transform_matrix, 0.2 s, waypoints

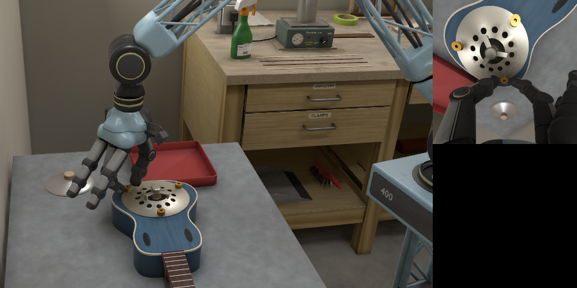R 644 -343 88, 1 0 -100, 91 41 1, 21, tips 0 -23 176, 30 124 157, 0 21 178, -30 124 158. Camera 1017 730 780, -42 -78 -46, -89 45 7
matrix: -0.413 0.911 0.013 0.644 0.911 0.413 0.005 -0.343 -0.001 0.014 -1.000 0.088; gripper: 0.021; thumb: 0.000 -0.023 0.176; index: 0.030 0.124 0.157; middle: 0.000 0.021 0.178; ring: -0.030 0.124 0.158

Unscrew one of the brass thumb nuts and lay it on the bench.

matrix: 0.003 1.000 0.010 0.644 1.000 -0.003 0.004 -0.344 0.004 0.010 -1.000 0.089; middle: 0.000 0.020 0.178; ring: -0.030 0.126 0.156
